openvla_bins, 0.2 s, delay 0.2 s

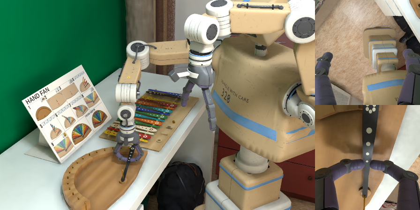R -115 228 1569, 0 89 46, 99 6 -12, 8, tips 0 -13 130, 0 11 131. L 109 23 1067, 0 89 46, -44 -41 80, 126, tips 0 75 146, 0 -74 147. Base. Camera 1678, 0 -89 -46

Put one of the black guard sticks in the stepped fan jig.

128 130 129 128 128 128 0 128 128 128 128 128 128 128 128 128 128 128 128 255 128 128 128 128 128 128 128 128 128
